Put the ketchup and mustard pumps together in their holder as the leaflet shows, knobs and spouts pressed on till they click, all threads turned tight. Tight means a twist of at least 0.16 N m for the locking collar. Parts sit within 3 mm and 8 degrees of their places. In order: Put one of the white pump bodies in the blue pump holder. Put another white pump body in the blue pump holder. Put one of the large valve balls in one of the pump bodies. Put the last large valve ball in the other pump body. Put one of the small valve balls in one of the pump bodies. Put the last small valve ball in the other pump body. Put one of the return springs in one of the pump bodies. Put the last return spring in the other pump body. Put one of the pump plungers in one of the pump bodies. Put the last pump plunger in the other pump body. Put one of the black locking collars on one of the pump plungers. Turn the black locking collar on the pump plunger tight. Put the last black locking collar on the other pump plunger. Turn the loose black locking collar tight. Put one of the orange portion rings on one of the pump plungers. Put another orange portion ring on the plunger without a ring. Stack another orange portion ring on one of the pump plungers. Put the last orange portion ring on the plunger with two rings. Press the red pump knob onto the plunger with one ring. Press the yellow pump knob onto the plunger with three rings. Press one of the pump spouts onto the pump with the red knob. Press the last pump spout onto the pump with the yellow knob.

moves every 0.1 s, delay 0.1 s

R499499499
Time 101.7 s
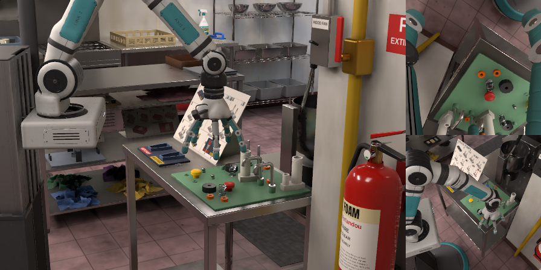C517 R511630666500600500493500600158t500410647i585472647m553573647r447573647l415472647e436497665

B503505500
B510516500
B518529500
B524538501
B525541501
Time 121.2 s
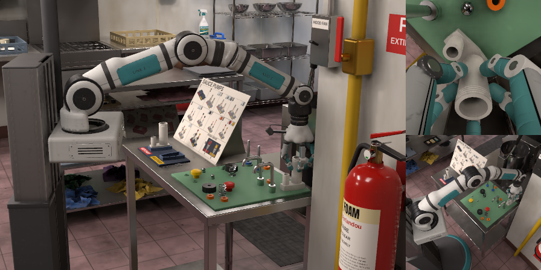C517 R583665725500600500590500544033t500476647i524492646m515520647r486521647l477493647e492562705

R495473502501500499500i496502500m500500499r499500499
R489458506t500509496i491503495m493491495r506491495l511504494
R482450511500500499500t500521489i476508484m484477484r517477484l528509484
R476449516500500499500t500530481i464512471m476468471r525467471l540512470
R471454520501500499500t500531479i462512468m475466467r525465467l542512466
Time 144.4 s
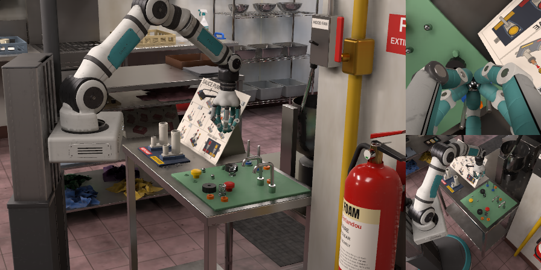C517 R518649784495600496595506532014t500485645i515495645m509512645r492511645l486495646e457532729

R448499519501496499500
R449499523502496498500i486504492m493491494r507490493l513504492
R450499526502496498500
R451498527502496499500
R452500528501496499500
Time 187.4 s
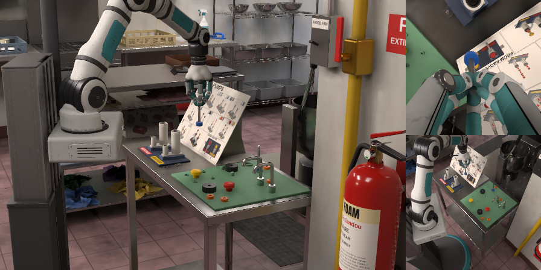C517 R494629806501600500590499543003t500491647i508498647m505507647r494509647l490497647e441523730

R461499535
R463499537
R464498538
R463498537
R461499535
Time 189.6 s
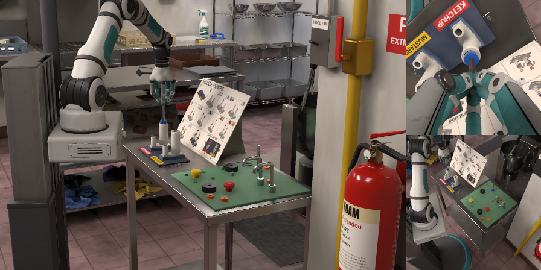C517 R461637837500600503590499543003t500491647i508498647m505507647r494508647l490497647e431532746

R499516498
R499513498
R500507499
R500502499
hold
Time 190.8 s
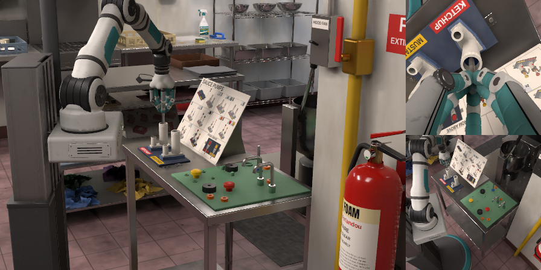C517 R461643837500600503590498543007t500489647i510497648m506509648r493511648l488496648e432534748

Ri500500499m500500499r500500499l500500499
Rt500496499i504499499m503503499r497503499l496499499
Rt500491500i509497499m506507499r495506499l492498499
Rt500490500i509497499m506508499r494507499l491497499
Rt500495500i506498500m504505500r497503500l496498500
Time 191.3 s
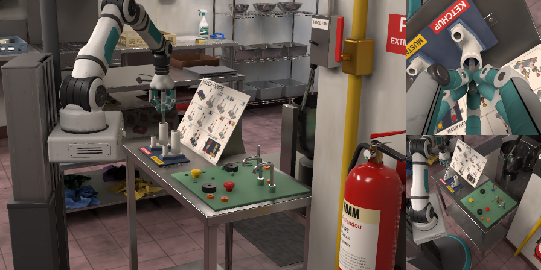C517 R461644837500600503590499543020t500481647i516495646m510514646r489515646l482494646e432534748

R500497499i502499500m501501500r499501500
R500487499t500502500r501499500l502500500
R502477497t500501500l502501500
R514475487
R528481477
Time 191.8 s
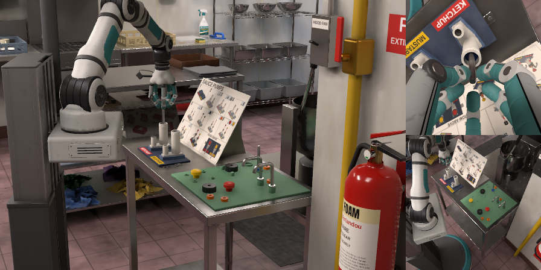C517 R464636835500600503590498544022t500481646i518494646m511515646r489516646l482494646e432531745

R538489470
R541496467499500500500
R542499467
R542500467
R542499467
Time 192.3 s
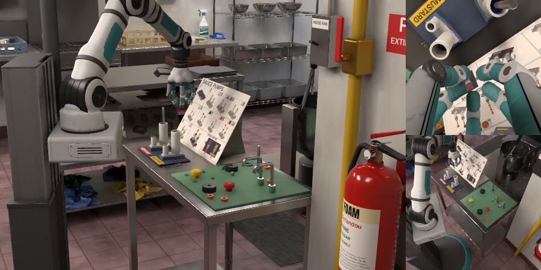C517 R486634819500600503590499544022t500481646i518494646m511515646r489515646l482494646e440527736

R542499466
R541500466499500500500
R541502466
R541505467499500499500
R541507467
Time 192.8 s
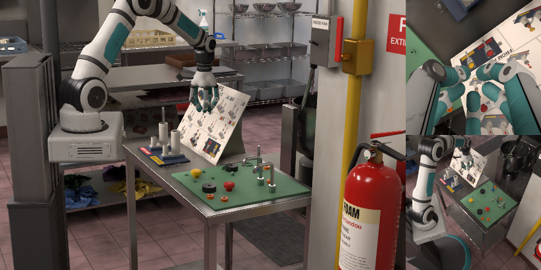C517 R508635801500600502590499544022t500481646i518494646m511515646r489515646l482494646e449527730

R541509467
R541511468
R540512468499500500500
R540513468
R540513468
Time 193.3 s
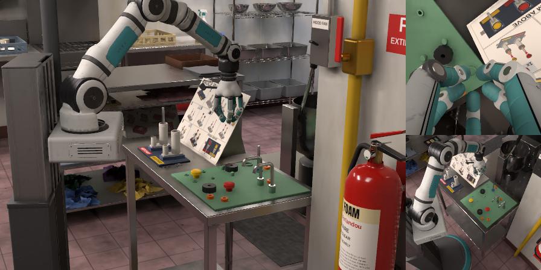C517 R531642784499600501590500544022t500481646i518494646m511515646r489515646l482494646e460533726

R540513468
R539513467499500499500
R538512468
R532510474
R523507481
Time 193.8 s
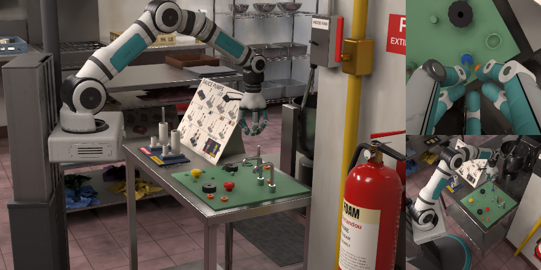C517 R551649769499600500590500544022t500481646i518494646m511515646r489515646l482494646e472541722

R511503489
R503500496
hold
hold
R499508499
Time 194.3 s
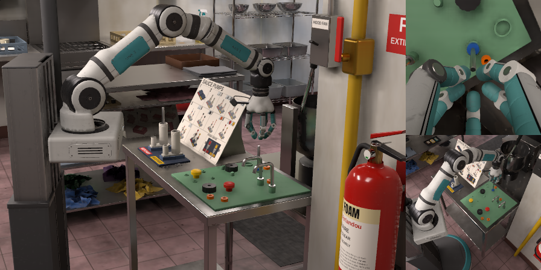C517 R555650766500600500590500544022t500481646i518494646m511515646r489515646l482494646e474543721

R499517499
R498522499
R498521499t500501500i499500500m499499500r501499500l501500500
R499517499t500505500i496501500m497496500r503496500l504501500
R499512499
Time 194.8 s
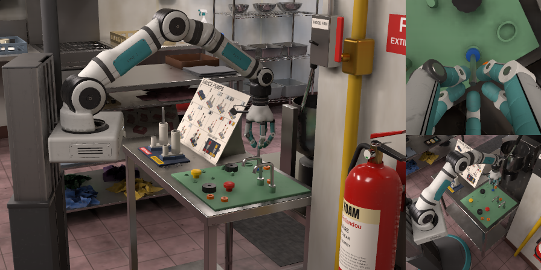C517 R554661766500600500590500544020t500482647i518494647m511515647r489515647l483494646e477547723

R499505499t500505500i495502500m497496500r503496500l504501500
Rt500505500i495502500m497496500r503496500l504502500
Rt500505500i495502500m497496500r503496500l504502500
Rt500505500i495502500m497496500r503496500l505502500
R499497499t500501500i494502500m497495500r501499500l505501500
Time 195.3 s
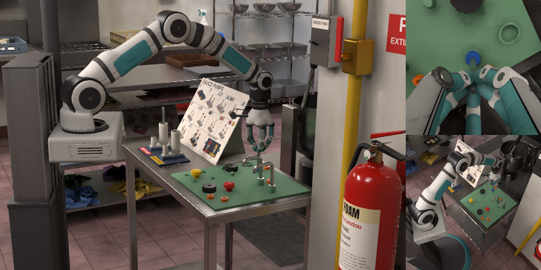C517 R554662766500600500590500544008t500489647i512496647m507510647r493510648l488496647e477548723

R496488501t500500499i493502500m499499499l502500499
R491478503t500503498i493502500m498497498r502497498l503501498
R479469510t500515492i482506487m488484487r512483488l519506488
R468467516t500526483i468511470m480471472r521471472l533511473
R461467519t500532475i460513455m475465459r525465459l541513459
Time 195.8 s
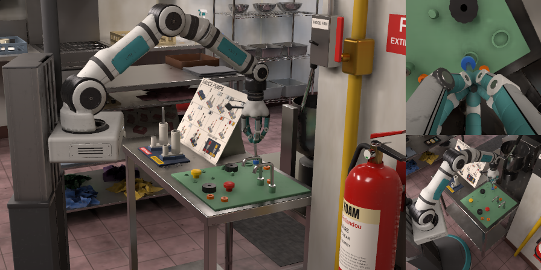C517 R546651770500600500590500544004t500491646i508497648m506508647r494509647l490497647e470539723

R459469519t500530476i461513458l540513460
R459470520i462512460m476466461r524465460l539513461
R459471520
R458473521m476467461
R457475521
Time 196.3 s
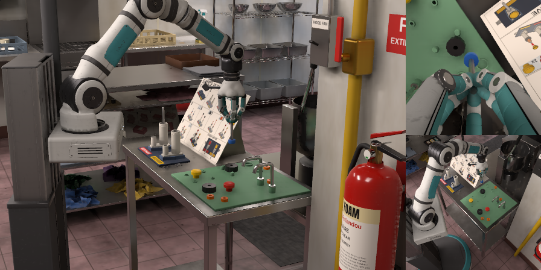C517 R525636782501600500590499544003t500492646i508498647m505508646r495509647l490497646e454527723

R456479522
R454483522
R453489523
R453493524
R452497524
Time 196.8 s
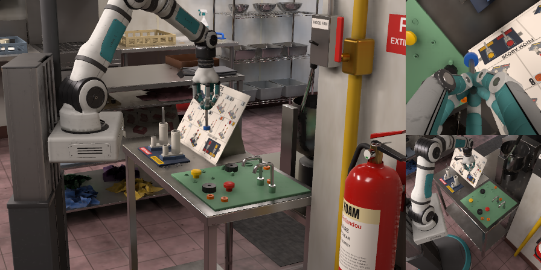C517 R501629795501600500590500544003t500492646i508498647m505508646r495509647l490497646e442521724

R452498524
R452499524
R454500522t500529477i462513460m475467461r523464460l539514461
R466508515
R481514508
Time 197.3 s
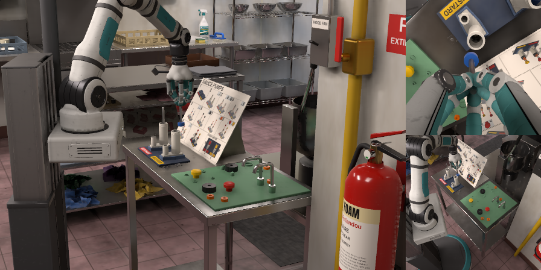C517 R477630807501600500590500544003t500492646i508498647m505508646r494509647l490497646e434520727

R493511503
hold
hold
hold
R500499498503501501500
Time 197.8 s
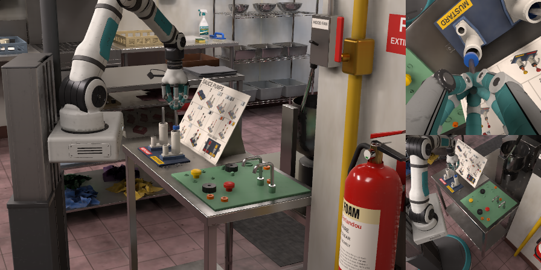C517 R476633808500600500590500544003t500492646i508498647m505508646r494509647l490497646e434520729

R500499498505501502500
R500501498504500502500
R499504499
R499507499
R499508499
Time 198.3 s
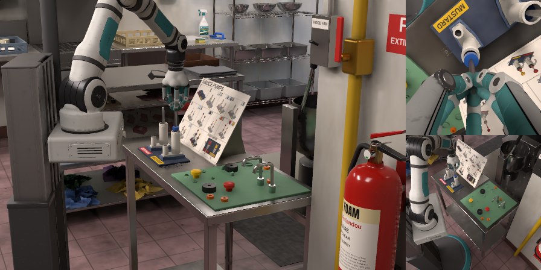C517 R476635808498600505590500543003t500492646i508498647m505508646r494509647l490497646e434520728

R499512498
R499517498
R500515499t499528478r522463460l539515461
R500510499
R499504499
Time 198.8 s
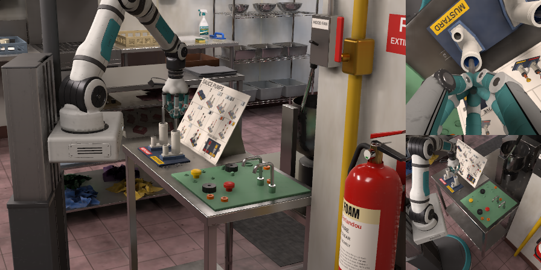C517 R476643808498600505590500543003t500492646i508498647m505508646r494509647l490497646e436522731

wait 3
R500500499t500515490i478508483m485481483r513478483l523509483
R500501499t500499500i499500500m500499500r500499500l501500500
Ri501500500m500501500r500501500l499500500
hold
Rt500500499i500500499m500500499r500500499l500500499
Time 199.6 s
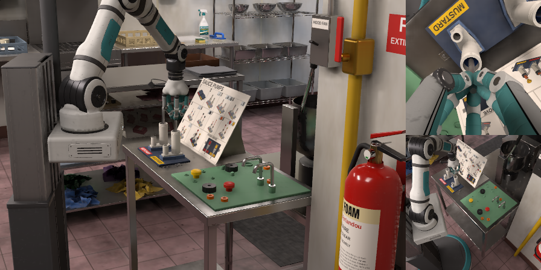C517 R476643808498600505590500543007t500489647i510497648m506509647r493511648l488496647e436522731

Ri500500499m500500499r499500499l500500499
Rt500496499i504499499m503503499r497503499l496499499
Rt500491500i510497499m505507499r495506499l492498499
Rt500490500m506507499r495506499l492497499
Rt500495501i506498500m503504501r497503500l496498501
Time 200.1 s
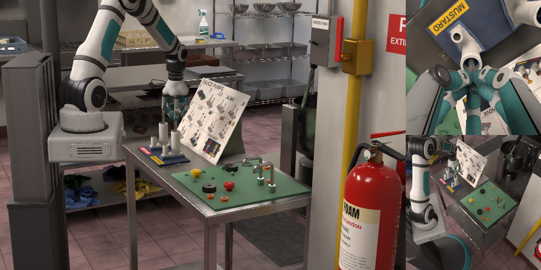C517 R476644808498600505590500543017t500483646i515496646m509513646r490514646l484495646e436523731

R499497499m502502501
R499487499t500497501i504498501m502503501r498503501l497499501
R500477496500499500500t500493500i507497500m504505500r496505500l494498500
R505476482500495500500t500490500i510497500m506508500r494508500l491497500
R511481466499491500500t500489500i511497500m507509500r493509500l489497500
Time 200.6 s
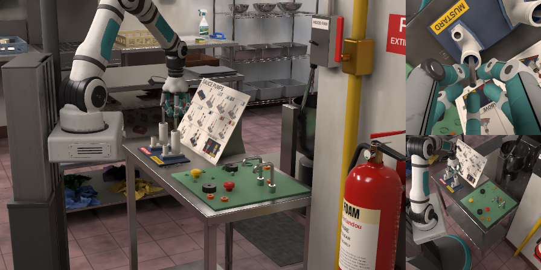C517 R476637807498600505590500545032t500476647i523492647m514519647r486519646l478493647e434519727

R515489455499489500500t500489500i511496500m507510500r493510500l488496500
R517496451499489499500t500490500i510497500m506509500r494509500l490497500
R517499449499489499500m504506500
R516500449499489499500t500497500
R516502449499489499500
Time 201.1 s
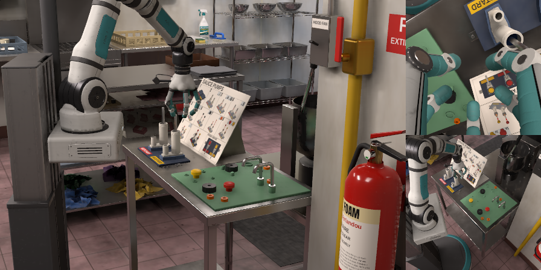C517 R485634782498600503579500561061t500461647i536488646m522531647r478531646l464488647e433513713

R517505449499488499500
R517509450499488500500
R516514452499489499500
R515520454499489499500
R515525455498489499500
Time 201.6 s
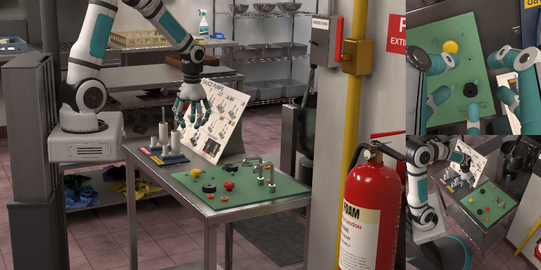C517 R494639756498600502564499577062t500461647i537488646m523532647r477532646l463488647e434512705

R514528456498489499500
R514529458499489499500
R514529458500489499500
R513529458499488499500
R513529458499488498500
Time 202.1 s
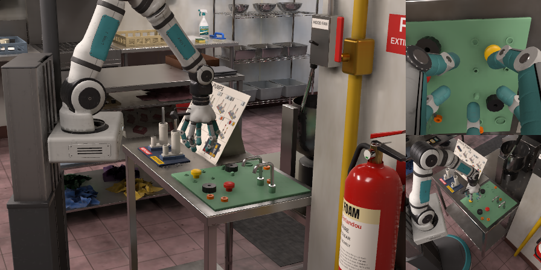C517 R502655733498600501547500588062t500461647i537488646m523532647r477532646l463488647e445515703

R513528460499489498500
R510524466499491499500
R507517475499494499500
R504508486500497499500
hold
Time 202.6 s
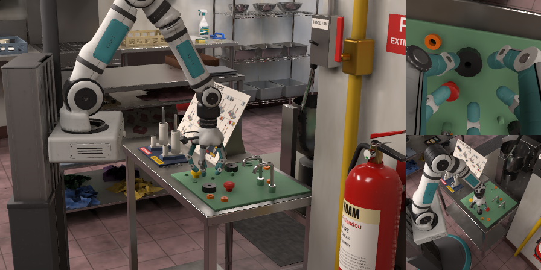C517 R508667716500600500531500595062t500461647i537488646m523532647r477532646l463488647e455519700

R499500499
hold
R499501499
R500509500
R500518500
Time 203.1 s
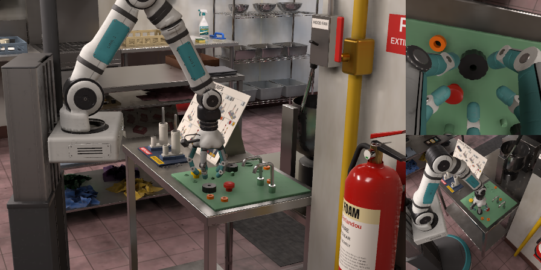C517 R508668716500600500531500595062t500461647i537488646m523532647r477532646l463488647e456520701

R500525500
R499526499t500502500i499500500m499499500r501499500l502501500
R499521499t500506500i495501500m497496500r503496500l505502500
R499513499t500509500i492502500m495493500r505494500l508503500
R499506499t500506500i490503500m494491500r506492500l505501500
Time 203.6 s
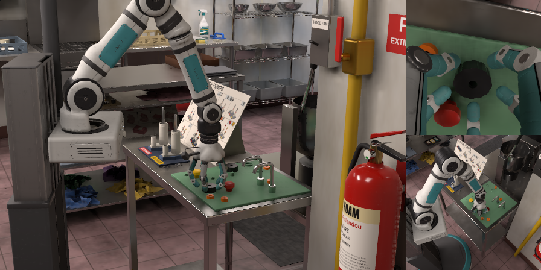C517 R508681716500600500531500595057t500465647i535489646m521530647r478530646l466489647e465527703

Rt500506500i495502500m497496500r503496500l505501500
Rt500504500i495502500m497496500r502496500l505501500
Rt500503499i497501499m498497499r502497499l504501499
R499497500500499500500t500507497i491502496m494492496r505492496l509503496
R497488503t500511495i486504493m491487493r509488493l514505493
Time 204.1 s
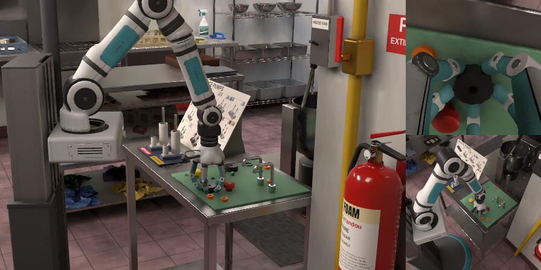C517 R508681716500600500531500595045t500470647i528491647m517524647r482525647l471491647e465527703

R495476510500498500500t500511495m491487493r509487493
R490467523500497500500r509488494
R486464535500496500500
R483465541500496500500
R482466543500496500500
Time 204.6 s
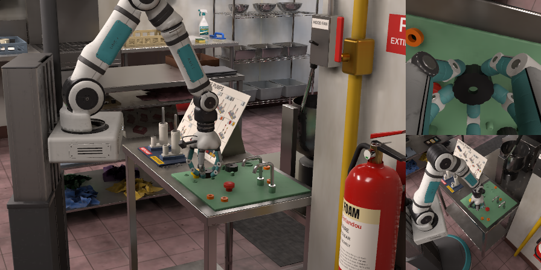C517 R504667728500600500526500597042t500471646i527491646m517523646r483524646l473491646e451518706

R482467543500496500500
R483467543501495501500
R483466543501495501500
R482466543501496500500
R482467544500496500500
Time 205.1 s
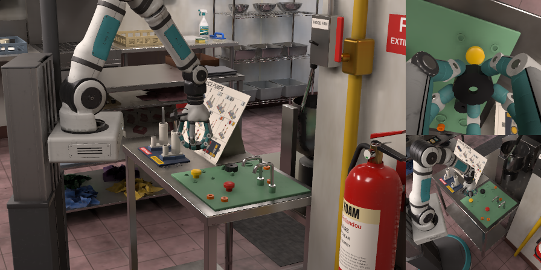C517 R494650752501600499518500598042t500471646i527491646m517523646r483524646l473491646e437513708

R482467544500495501500
R482470545501495501500
R481474547501496501500
R480480549501496500500
R480485551501495500500
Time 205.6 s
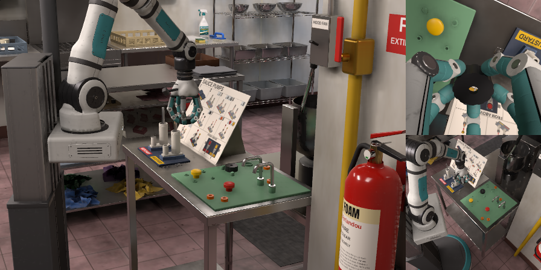C517 R485634777500600499510501599042t500471646i527491646m517523646r483524646l473491646e432513713

R479491552500495501500
R479496553500496501500
R479499553501496500500
R479499552501495500500
R479499552501495500500
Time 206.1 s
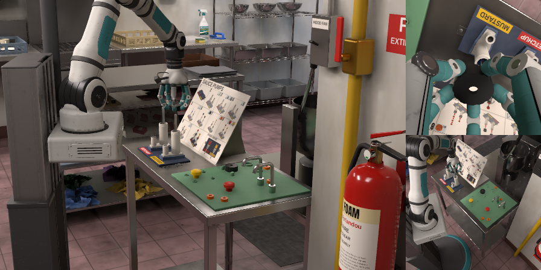C517 R474632805500600499502501600042t500471646i527491646m517523646r483524646l473491646e432520728

R479499552501496500500
R479499552501496500500m490488493r509489494
R480501550501496500500
R484508537501496500500
R490514522
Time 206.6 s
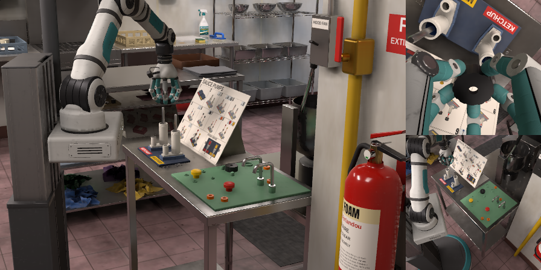C517 R463632833501600499494501600042t500471646i527492646m517523646r483524646l473491646e431531745

R496511508
hold
hold
hold
R500505499
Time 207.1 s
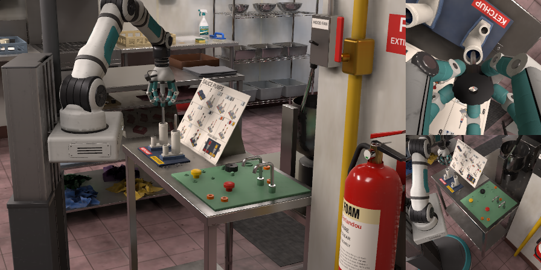C517 R461636837500600500493500600042t500471646i527492646m517523646r483524646l473491646e431534747

R500511499
R499513498500499501500
R499512498
R499519498501500498500
R498527498502500496500
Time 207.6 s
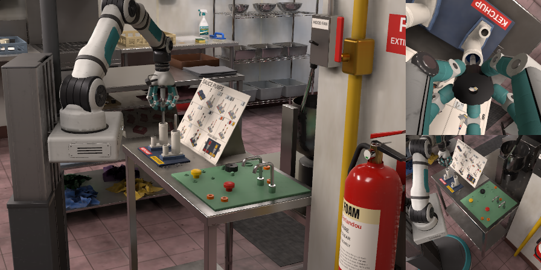C517 R462642837500600500492500600042t500471646i527492646m517523646r483524646l473491646e432536749

R497528497503500494500
R497523497504501493500
R497514498503506495500
R498506498502512498500
R500502499502515500500
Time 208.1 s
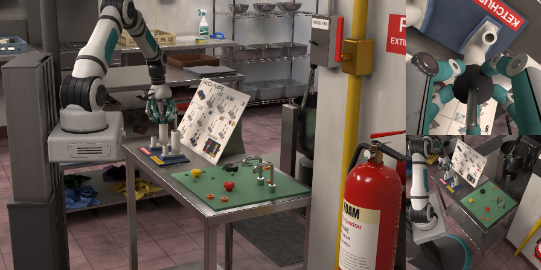C517 R461654836509599504498496600042t500471646i527492646m517523646r483524646l473491646e430537751

R501500499502516501500r510490494
R501500500501517502500
R501500500500517503500
R501501500499516505500
R501501499498516506500
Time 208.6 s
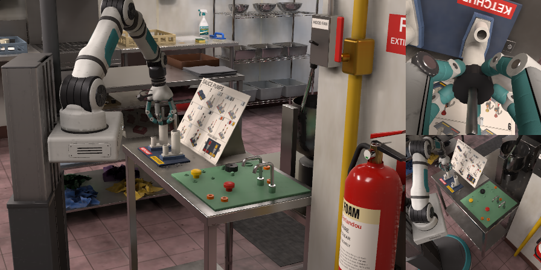C517 R461655837507600503528495596042t500471646i527491646m517523646r483525646l473491646e432539752

R501502499498513506500
R500503499499510504500
R500501499500506502500
hold
hold
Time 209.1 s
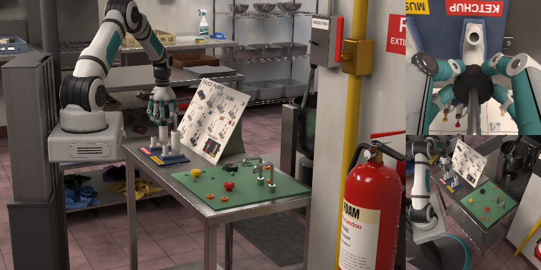C517 R462656837500600500546500589042t500471646i527491646m517523646r483525646l473491646e434541753

R499500499500521500500
R499500499499543500500
R499501499499552500500
R499501499500552500500
R499500499500552500500
